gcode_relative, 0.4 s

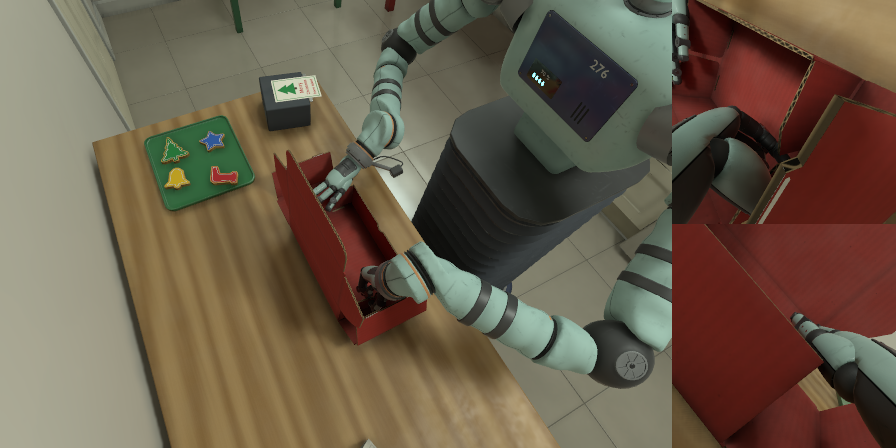R 460 -119 17, 40 12 -91, 88 22 42, 27, tips 46 88 63, 22 121 81, 4 134 79. L 493 124 33, 32 32 -89, 0 94 33, 0, tips 15 -33 91, 16 -45 91, 6 -37 53. Base. Camera 679 285 759, -25 -41 -87, -89 44 5

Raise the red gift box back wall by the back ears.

T1 G91 G1 X-0.5 Y-0.2 Z0.3 A0.0 B0.0 C0.0 S24.2
T1 M100 (middle) -1.1 -4.2 2.8
T2 G91 G1 X-0.4 Y-0.1 Z0.2 A0.0 B0.0 C0.0 S60.4
T2 M100 (thumb) -4.3 53.0 25.5
T2 M100 (index) -3.0 -52.8 23.1
T2 M100 (middle) -2.9 -38.9 52.3
